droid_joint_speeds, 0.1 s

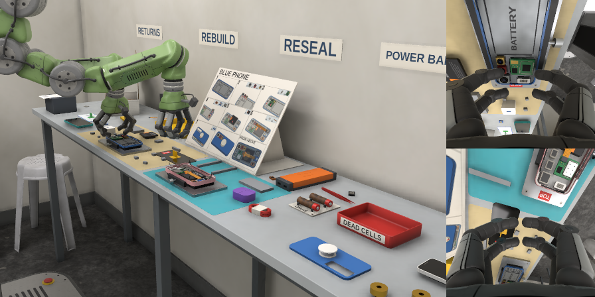R joints 28 -18 73 54 127 139 -100, 439 -390 88, 0 0 -100, -95 -31 0, 4, tips 18 -10 131, 18 10 131, -18 10 131, -18 -10 130. L joints -44 -16 75 37 38 -130 89, 388 -40 34, 0 21 -98, -100 1 0, 45, tips 18 28 131, 18 -33 132, -18 -27 131, -18 28 130. Torso joints 740. Base. Camera -288 -1662 485, 56 78 -28, 81 -58 0

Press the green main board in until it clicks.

[0.00, -0.01, 0.00, 0.00, 0.00, 0.00, 0.00, 0.96, 0.000, 0.000, 0.000, 0.000, 0.000, 0.000, 0.000, 0.000, 0.000, 0.000, 0.000, 0.000, 0.00, -0.02, 0.03, 0.01, 0.01, -0.02, 0.01, 0.72, 0.000, -0.010, 0.000, 0.000, 0.012, -0.003, 0.000, 0.012, 0.000, 0.000, -0.010, 0.000, 0.000, 0.000, 0.000, 0.00]
